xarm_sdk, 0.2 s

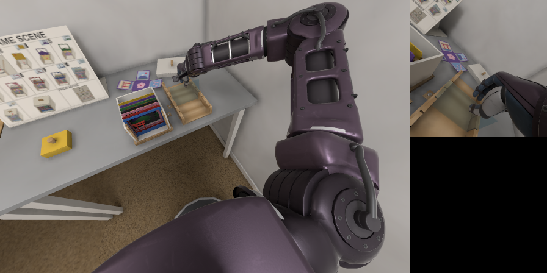R 610 -162 123, 19 1 -98, 98 7 19, 15, tips 13 25 105, 19 53 105, 5 53 105, -9 34 55, -18 33 50. Base. Camera 114 -31 501, 48 -22 -85, -42 -91 0
arm.set_servo_cartesian([609.6, -161.5, 122.7, 169.0, 0.0, 93.8])
arm.set_gripper_position(159)
arm.move_thumb(12.9, 25.4, 104.9)
arm.move_index(19.5, 52.9, 105.5)
arm.move_middle(5.0, 53.4, 105.2)
arm.move_ring(-8.6, 34.0, 55.3)
arm.move_little(-17.7, 32.7, 50.0)
base.move(0.0, 0.0, 0.0)

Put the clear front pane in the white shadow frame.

arm.set_servo_cartesian([609.3, -161.6, 117.6, 168.9, 0.0, 93.7])
arm.set_gripper_position(161)
arm.move_thumb(12.8, 25.0, 104.4)
arm.move_middle(5.0, 53.8, 105.5)
arm.move_ring(-8.7, 34.0, 55.2)
arm.move_little(-18.2, 32.5, 49.4)
base.move(0.0, 0.1, 0.0)
